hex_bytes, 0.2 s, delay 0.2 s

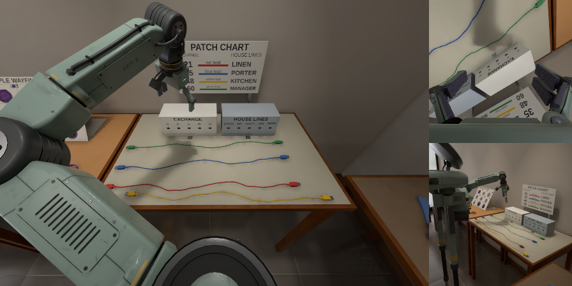R -137 292 512, -12 95 30, -83 -26 49, 120. Base. Head 0 45. Camera 551, 0 70 71, 100 0 0

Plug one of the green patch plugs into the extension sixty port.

8F289A8558BA8F3611001800800800800800
